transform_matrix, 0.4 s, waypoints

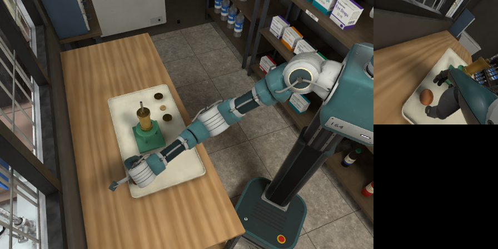R 425 -596 870, -1 -3 -100, -49 -87 3, 61, tips 15 9 124, 24 85 125, 6 85 125, -10 40 66, -21 39 60. Base. Camera 713 -160 1861, -50 -31 -81, -52 85 -1
matrix: 0.872 -0.490 -0.010 0.425 -0.490 -0.871 -0.030 -0.596 0.005 0.031 -1.000 0.870; gripper: 0.061; thumb: 0.015 0.009 0.124; index: 0.024 0.085 0.125; middle: 0.006 0.085 0.125; ring: -0.010 0.040 0.066; little: -0.021 0.039 0.060
base: 0.000 0.000 0.000

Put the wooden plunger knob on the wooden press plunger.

matrix: 0.872 -0.489 -0.011 0.421 -0.490 -0.871 -0.030 -0.598 0.005 0.031 -0.999 0.819; thumb: 0.015 0.008 0.124; index: 0.024 0.084 0.125; little: -0.020 0.039 0.060
